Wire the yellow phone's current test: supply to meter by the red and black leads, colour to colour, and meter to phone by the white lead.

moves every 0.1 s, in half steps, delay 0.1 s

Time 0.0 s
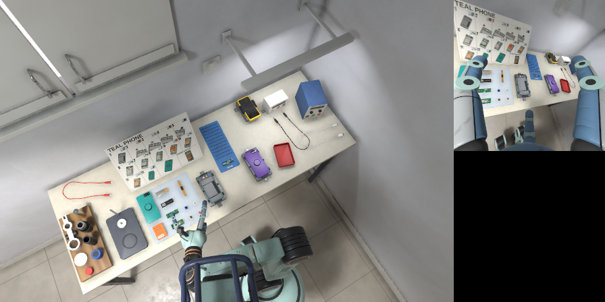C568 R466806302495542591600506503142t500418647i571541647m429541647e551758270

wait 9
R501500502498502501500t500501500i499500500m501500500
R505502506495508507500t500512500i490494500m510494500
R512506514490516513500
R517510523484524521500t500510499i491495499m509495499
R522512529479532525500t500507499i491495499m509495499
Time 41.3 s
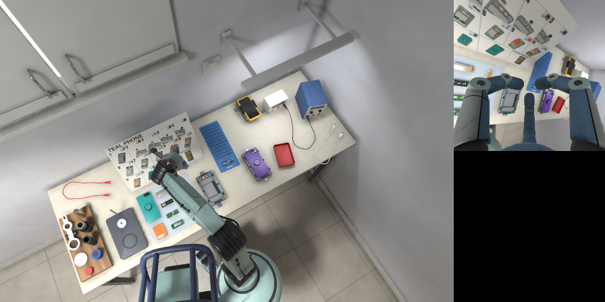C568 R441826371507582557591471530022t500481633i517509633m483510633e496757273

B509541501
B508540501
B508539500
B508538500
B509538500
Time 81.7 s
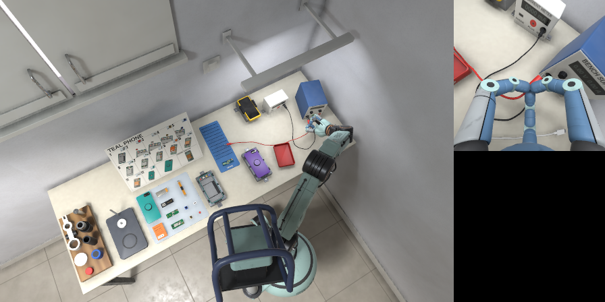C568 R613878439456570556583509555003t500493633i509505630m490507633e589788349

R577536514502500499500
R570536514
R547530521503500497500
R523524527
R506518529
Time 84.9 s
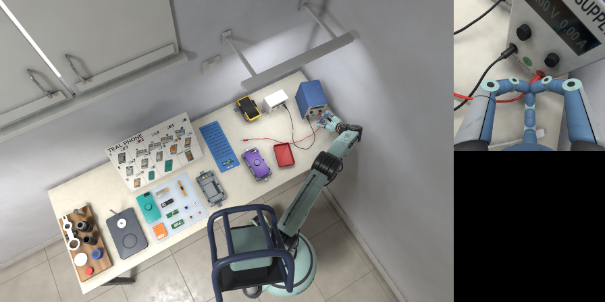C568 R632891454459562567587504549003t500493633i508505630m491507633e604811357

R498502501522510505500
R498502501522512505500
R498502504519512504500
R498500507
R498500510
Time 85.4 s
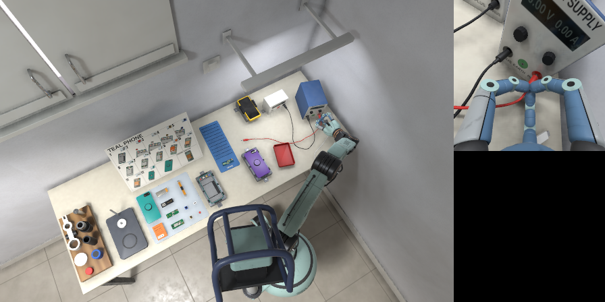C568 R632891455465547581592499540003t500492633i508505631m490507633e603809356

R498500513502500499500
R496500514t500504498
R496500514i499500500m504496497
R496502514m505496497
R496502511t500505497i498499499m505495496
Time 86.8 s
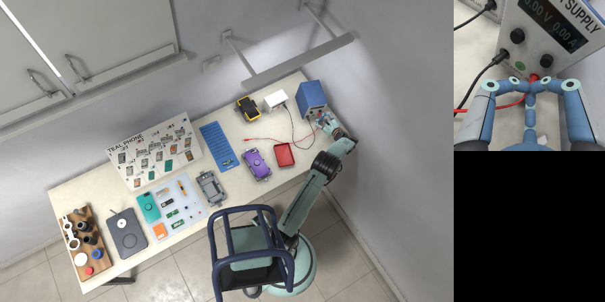C568 R632891456465546582592498540003t500493633i507504630m490508633e603809357

Rt500504498
R500500497t500503498i501500500m503495497
hold
Ri500499500m504495497
hold
R500500497t500500498i501500500m501496497
Rt500493499i505503501m496499499
R500498494t500488501i508504502m493501500
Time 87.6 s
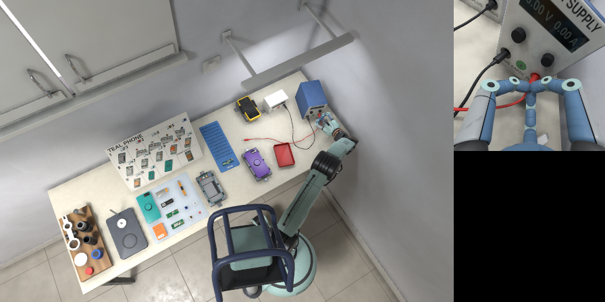C568 R632891456465546581592498540004t500492633i509505631m491508633e603809356

R502496493t500489500m492502500
R503494495t500494500i504502501
R506492492m498501500
R513480481i501501500
R519472473
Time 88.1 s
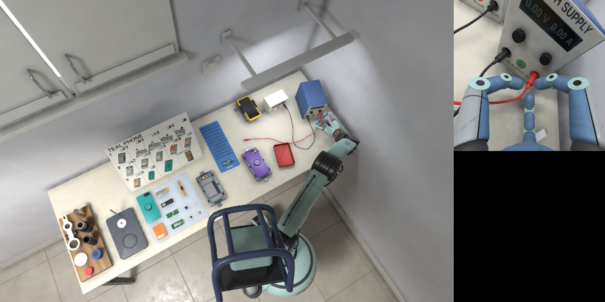C568 R633889454465546581592498540022t500481633i516509633m483510633e603807356

R521468472
R519472476
R511484485
R503494495
hold
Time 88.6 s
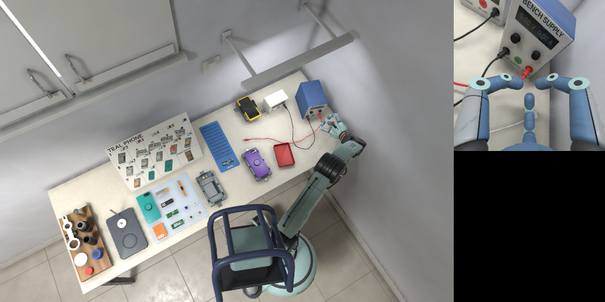C568 R637883448465546581592498540022t500481633i516509633m483510633e604802351

hold
R483492496500492497500
R461482491500482494500
R440470488502472493500
R426462484504464489500
R412456480504456486500
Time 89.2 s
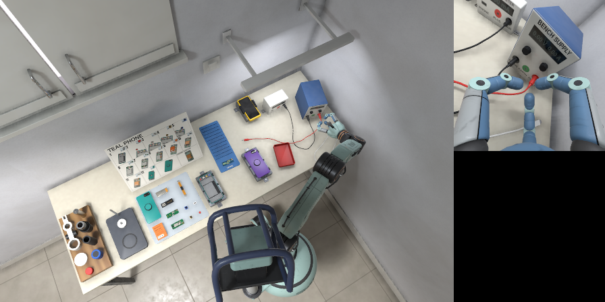C568 R630879446457547577586495551022t500481633i516510633m483510633e602799351

R403452478506452485500
R398456479506448485500
R394464480506444482500
R395476481506444482500
R395486481506442482500
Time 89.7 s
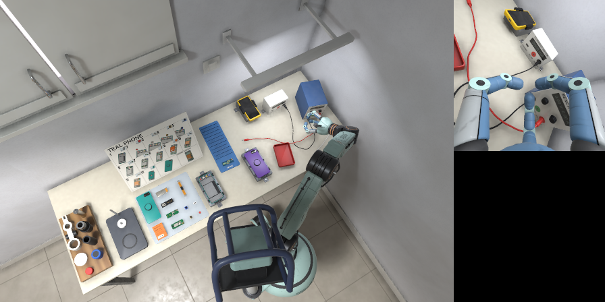C568 R603868440435552556554480582022t500481633i516510633m483510633e592791350

R396498483506442482500
R396508486506442482500
R397518487504442481500
R400526487506442482500
R402532489507444484500
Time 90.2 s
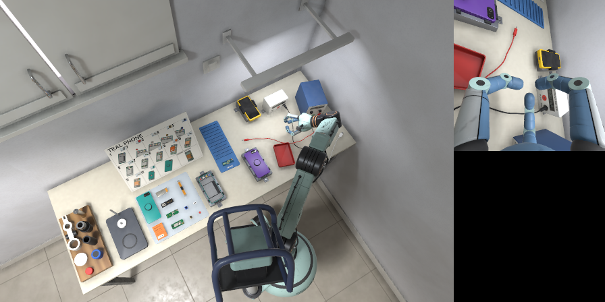C568 R575868435424562520501470596022t500481633i516510633m483510633e580791355

R403536490507444484500
R403538490507442484500
R406540491508444485500
R417536492508450488500
R428528493507458489500
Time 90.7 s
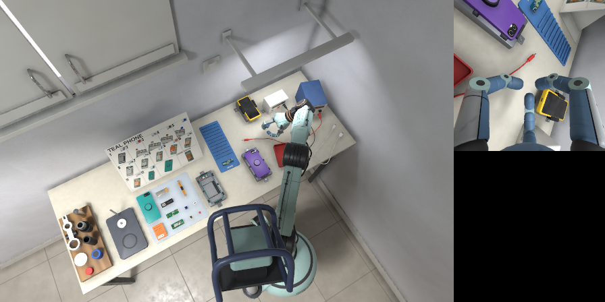C568 R549878431433573486449468580022t500481633i516510633m483510633e567797363

R447522493505468493500
R464514494505478496500
R483506499503488497500
R494502500
hold
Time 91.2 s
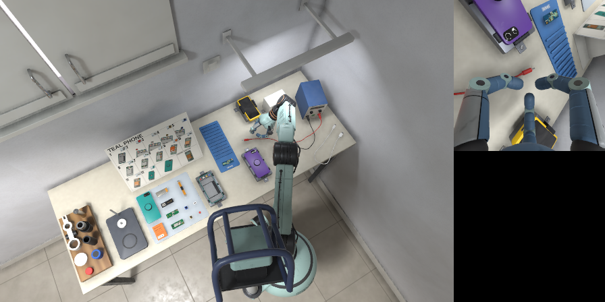C568 R536884429443578473427468561022t500481633i516510633m483510633e559802366

hold
hold
R495510497498506501500t500502499i498499499m502499499
R488522492498512501500t500504498i495497497m505497497
R483532489500516500500t500501499i499499499m501499499
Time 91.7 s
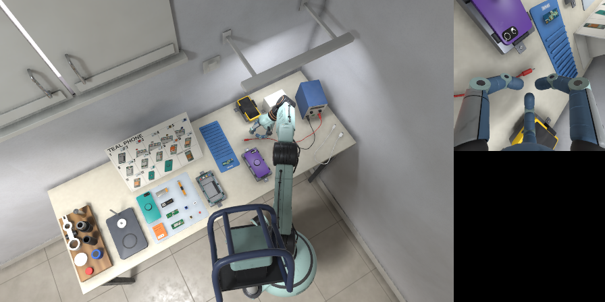C568 R535885428442577474429468563020t500482632i516509632m484509632e559801366

R480538488500516500500t500502499i497498498m503498498
R480540488500516500500t500499501i500500501m499500501
R481538490500514500500t500502499i498499499m502499499
R486530493i497499499m503499499
R492520496502502499500t500500501i500500501m500500501
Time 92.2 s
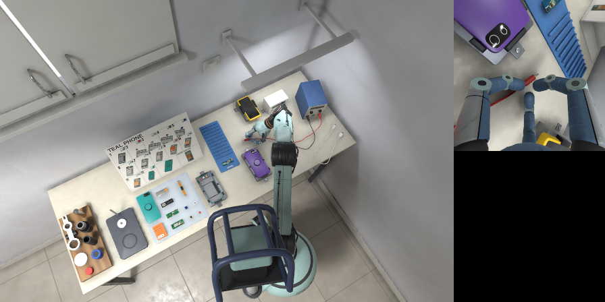C568 R530895426439577482438468572014t500484631i513507631m487507631e556799364

R497510500t500501500i498499500m502499500
Rt500500502i502501502m498501502
Rt500500501
R500500500
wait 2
R500502500
R500504500
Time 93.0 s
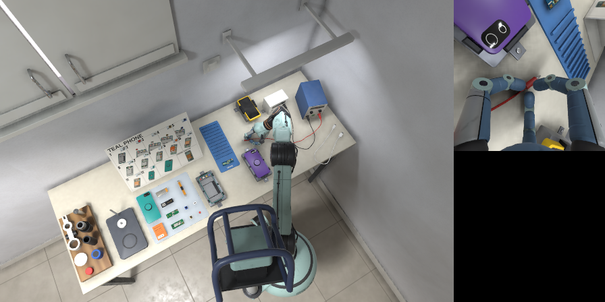C568 R530897425440578482438468572015t500484632i513508632m487508632e556799364

R500506500
R500506500
R500508500
R500508500
R500506500
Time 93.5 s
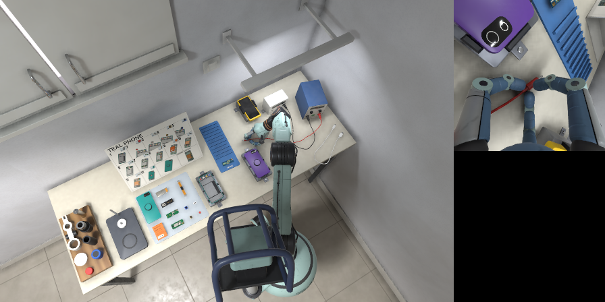C568 R530899425439578482438468572015t500484632i513508632m487508632e556800365

R500500500
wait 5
R500506500t500505500i496498500m504498500
R500510500
R498510501t500504500i496497500m504498500
Rt500504501i496497500m504497500
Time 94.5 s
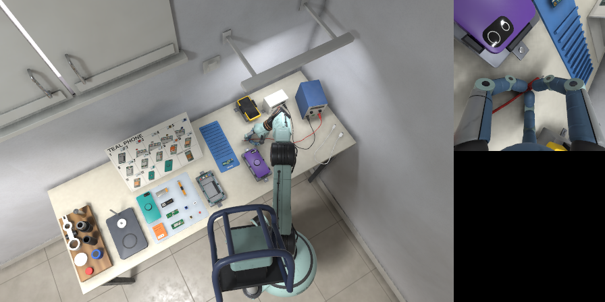C568 R530899425440578482438469572008t500489632i511507633m489507632e556800365

R498508501t500499501i500499500m500499500
Rt500501499i497499498m502498498
R497510500t500502497i495498496m504497496
hold
Ri497498499
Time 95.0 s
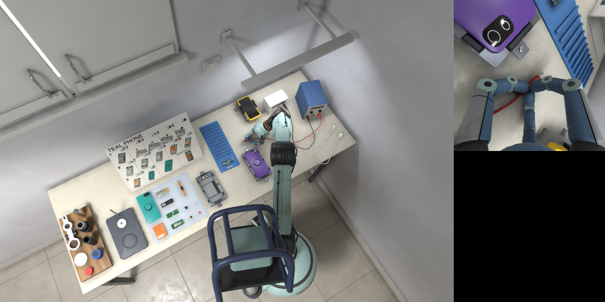C568 R530899425440578482438469572005t500490632i509505631m491506632e556801365

Ri499499501
R498498501i499499500
R498486501
R498474501t500502499i499500500m503497498
R499468498t500501500i500500501m502498499
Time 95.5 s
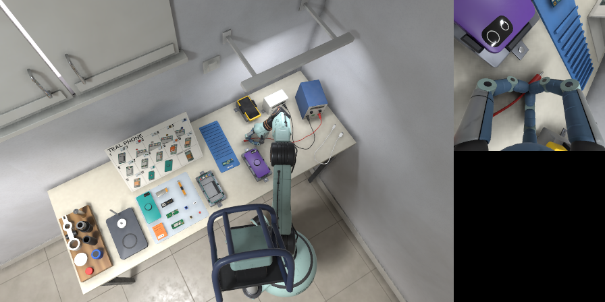C568 R530899425440578482438469572002t500490631i506503630m492506632e556800365

R500472500
R500476500
Rt500502499
R500496500
hold
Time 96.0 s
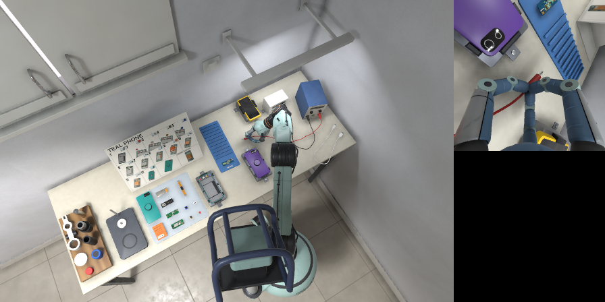C568 R530892425440578482438468572002t500490632i506504630m492506632e555797363

hold
hold
R512488505499510496500
R529474512498524491500
R544458518498538488500
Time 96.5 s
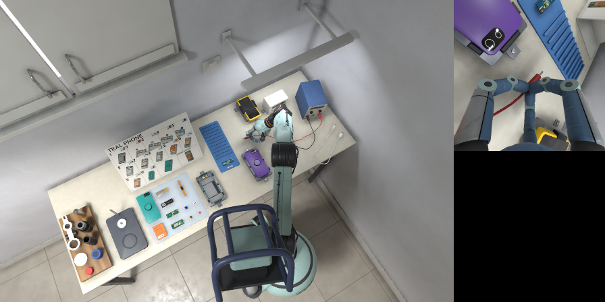C568 R531890426440579485442470575002t500490632i506504630m492506632e556796362

R553452523497546487500
R559446526497552487500
R561446529498556488500
R564454529499556493500t500502499i498499500m503497498
R566464531500554497500t500503499i498499499m504497497
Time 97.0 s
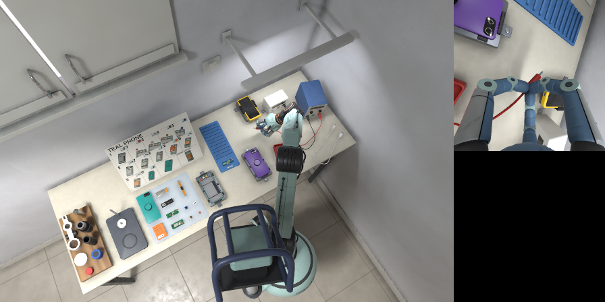C568 R547877434448585509479477595002t500490632i506504631m492506632e559785353

R565480534498552501500
R566492538498552507500t500502499i499500500m503497498
R568508540498550513500t500502499i499499500
R566522538497548515500t500503498i498499499m504496497
R566536541497546518500
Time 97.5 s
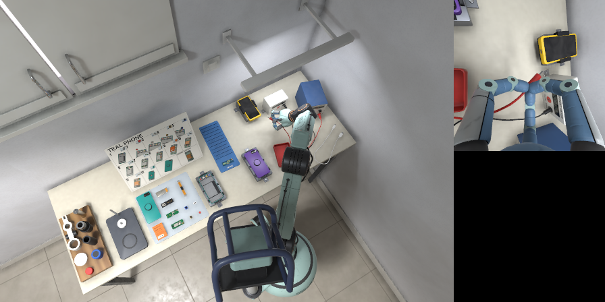C568 R565875444453583531527480594001t500491632i506503631m492506633e565783351

R563546541498540520500
R562550542500538521500
R555548543500534518500
R534540540500524513500
R513532537499516508500
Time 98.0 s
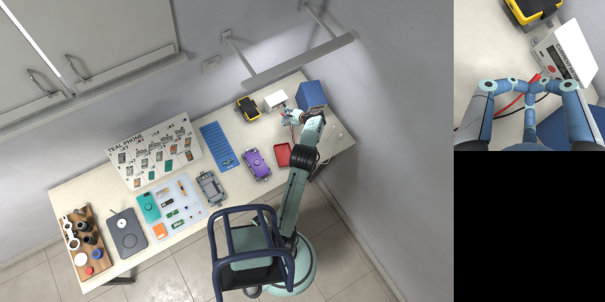C568 R581887456453575546560490579001t500491632i506503631m492506633e575794359

R497522531501508504500
R489516525t500502499i499499500m503497498
R493508514
R497502505
Rt500503498
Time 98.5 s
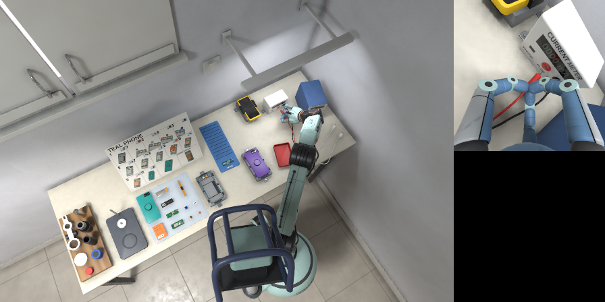C568 R580891462453574548565492576001t500490633i506503631m492506633e577801363

hold
hold
R494496505500502500500
R489494512500506500500
R491498511
R495504507
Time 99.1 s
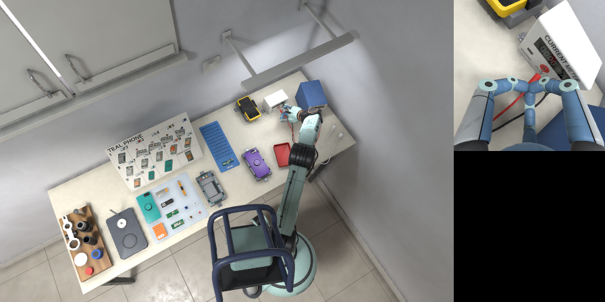C568 R579891463454574549566491575001t500491633i506503631m492506633e576801363

R501506504
R501506504
R498502507
R496498508
R495498507m504497497
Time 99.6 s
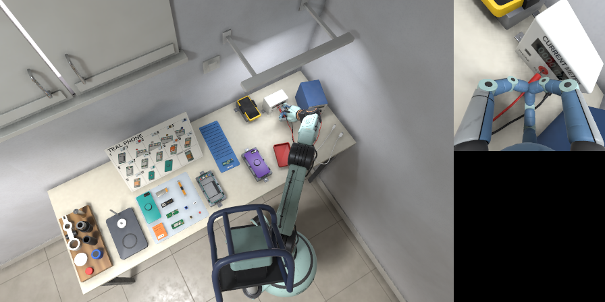C568 R579892465454574549567491574001t500490633i505503631m491505633e576802364

hold
hold
Rt500504498i498499499
Rm505497496
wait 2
R498502501510502505500
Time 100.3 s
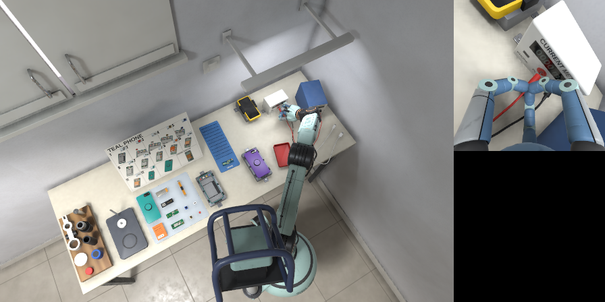C568 R578891466454574550567491574001t500490633i505503631m491505633e575802364

R497502503520504512500
R498502501526506515500
R498504501526508515500
R497504503524508513500
R498502504524506513500
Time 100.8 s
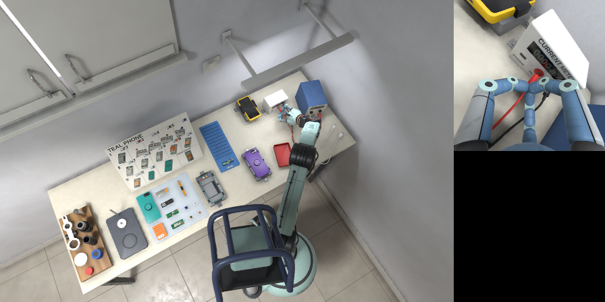C568 R578892466451558565572485568001t500490633i505503631m492506633e576801363

R498502507516504507500
R495502510
R492498512
R492500512
R493500511501500502500
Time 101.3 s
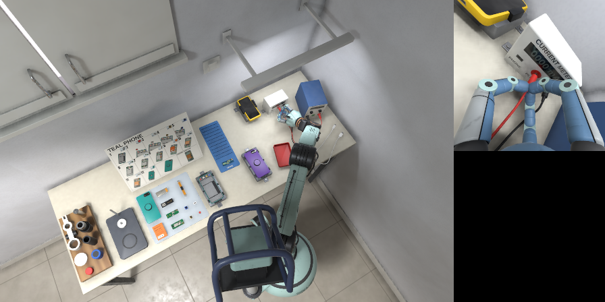C568 R578892467450550571574482565001t500491632i505503631m491506633e577803364

R490500513
R490500516
R489500517
R487500519
R487500519
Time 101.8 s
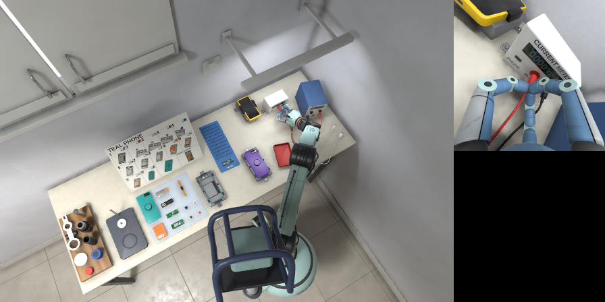C568 R578892468450550571574483564001t500490631i505503630m491506632e577803364

R487500519
hold
hold
R494502508
R496502501
R500502497
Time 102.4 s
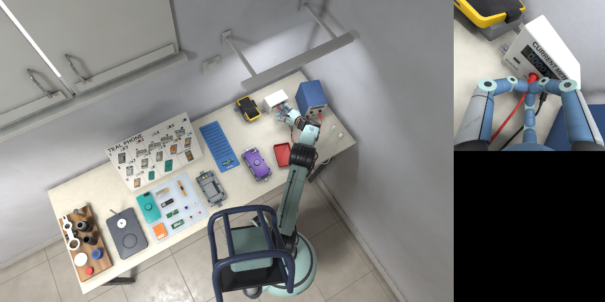C568 R577891468450549571574482564001t500490632i505503630m491506632e577804365

R502502496
R502502496
hold
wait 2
R502500496t500500498i501500499m501497497
R503500495t500494499i507504501m496500499
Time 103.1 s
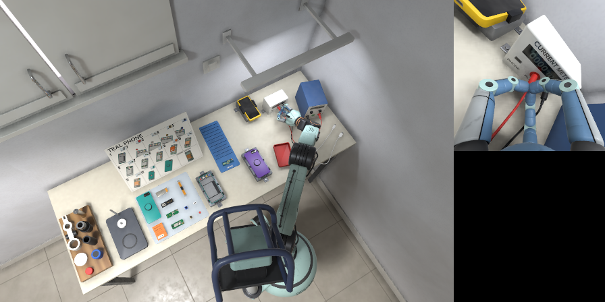C568 R577891468450549571574482565001t500491633i505503631m492507633e577803364

R503496495t500490501i510506502m492502500
R505494493t500491501i509505502m491503501
R508490494t500495500m492504501
R515480487
R523470478m496502500
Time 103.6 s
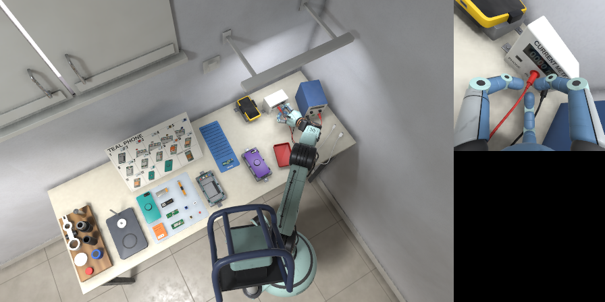C568 R578890466450549571574482565021t500481633i515509633m484509633e577802363

R523466475m499501500
R519470479m501499500
R511482488m502499500
Rm502499500
hold
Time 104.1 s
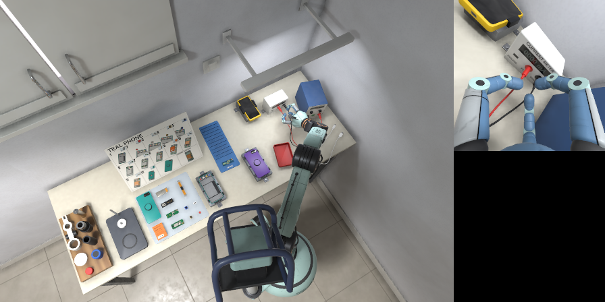C568 R583883461450549571574482565023t500480632i516509633m482510633e579796359

hold
R506498492489502496500
R513496481478506492500
R518494472471512488500
R521494463465516483500
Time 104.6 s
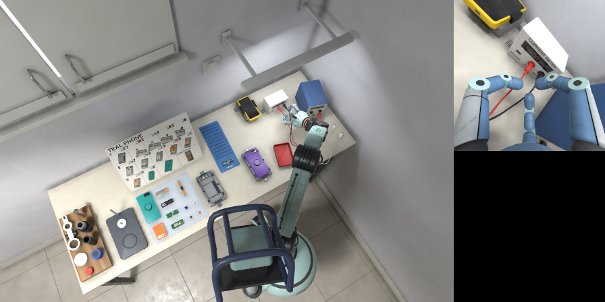C568 R585883458454558567576486564022t500480632i516509633m483510633e578793357

R526492460461524478500
R531492456461530473500
R539492454467534470500
R552494456475538471500
R571500461484544475500
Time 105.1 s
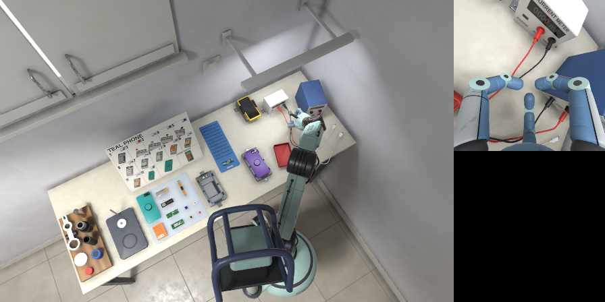C568 R595881446485584552587487547022t500480632i516509633m483510633e570782349

R589506466491546477500
R604510475496546483500
R611514482501544489500
R614518490506540492500
R611516492509536495500
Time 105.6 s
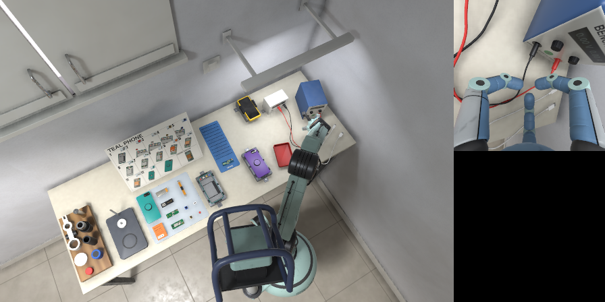C568 R622883439518587547596474511022t500481632i516509633m483510633e571780347

R603516494509532495500
R588514496507528496500
R566510497507520496500
R544506497506512498500
R523504499
